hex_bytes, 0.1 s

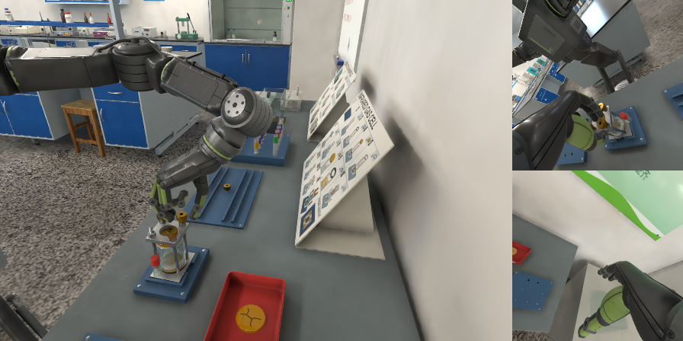R -297 44 40, 0 100 0, 90 0 -44, 96, tips 15 -12 123, 21 106 124, 4 106 125, -13 107 122, -28 104 102. L -132 329 439, -8 99 -11, 99 8 7, 25, tips 15 -27 124, 24 -67 125, 6 -67 125, -10 -40 66, -22 -39 60. Base. Camera 467, 1 48 88, 100 -1 0

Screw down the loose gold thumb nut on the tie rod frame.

8087FE7FE8008008000008008008008008008008008008008008008008008008008068067EF7A87B155CBEC800800800800800800800800800800800800800800800800800800
